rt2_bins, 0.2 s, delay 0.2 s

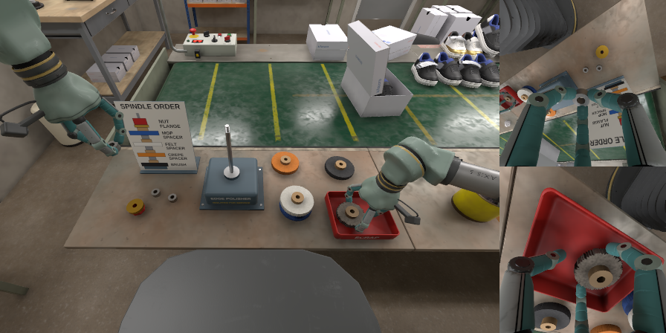R 403 -329 809, 0 3 -100, 1 100 3, 74, tips 0 -37 146, 45 21 147, -44 22 147. L 430 293 1063, 0 -17 -99, 0 99 -17, 19, tips 0 17 145, 17 -10 145, -14 -8 144. Base. Head 0 50. Camera 102 0 1385, 64 0 -77, 0 -100 0

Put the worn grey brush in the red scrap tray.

0 128 128 128 128 128 128 148 128 128 128 128 128 128 128 128 128 128 128 128 128 128 128 248 128 128 128 128 128 128 128 128 128 128 128 128 128 128
